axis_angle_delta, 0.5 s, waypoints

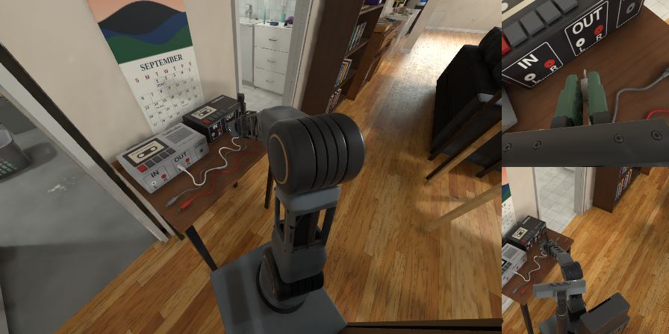R 582 -86 80, 85 -4 -53, -3 -100 2, 10. Base. Camera 11 131 489, 61 -30 -73, -45 -89 0

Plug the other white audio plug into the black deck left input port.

position: -1.3 5.4 -1.0; rotation: 0.02 0.00 1.00 24.2; gripper: 0.1
base: 0.0 0.0 0.0
